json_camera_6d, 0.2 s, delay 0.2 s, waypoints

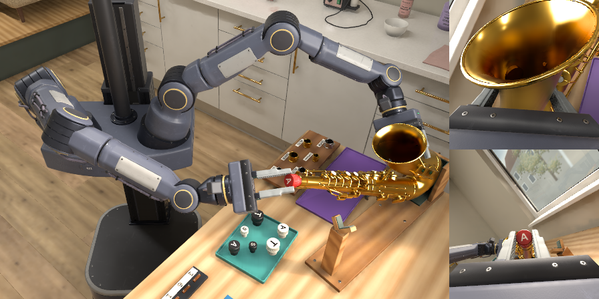R 134 67 882, 97 -16 -16, 11 96 -27, 28. L 482 24 1084, 21 97 -15, -75 26 61, 85. Camera 927, 0 -76 -65
{"right": {"position": [0.134, 0.067, 0.882], "rotation": [-0.195, -0.243, -0.950, 0.113, 0.957, -0.268], "gripper": 0.028}, "left": {"position": [0.482, 0.024, 1.084], "rotation": [-0.626, 0.013, -0.780, -0.751, 0.260, 0.607], "gripper": 0.085}}

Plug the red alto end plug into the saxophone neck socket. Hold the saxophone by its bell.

{"right": {"position": [0.139, 0.068, 0.886], "rotation": [-0.195, -0.244, -0.950, 0.115, 0.956, -0.270], "gripper": 0.000}, "left": {"position": [0.481, 0.019, 1.081], "rotation": [-0.626, 0.003, -0.780, -0.752, 0.265, 0.604], "gripper": 0.076}}
